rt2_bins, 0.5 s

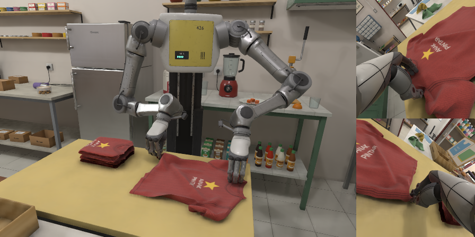R 403 -160 27, 0 0 -100, 82 -57 0, 0, tips 18 46 135, 28 56 136, 6 46 133, -11 51 131. L 551 125 17, 0 0 -100, -94 33 0, 52, tips 13 -17 134, 25 -85 135, 7 -85 135, -11 -85 132. Base. Camera 1266 -140 472, -95 7 -31, 7 100 2

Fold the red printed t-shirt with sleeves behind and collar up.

0 117 123 128 128 128 128 254 128 128 127 128 128 128 128 128 128 128 128 128 128 128 128 128 128 128 127 128 128 128 128 128 128 127 128 129 128 128 128 128 128 128
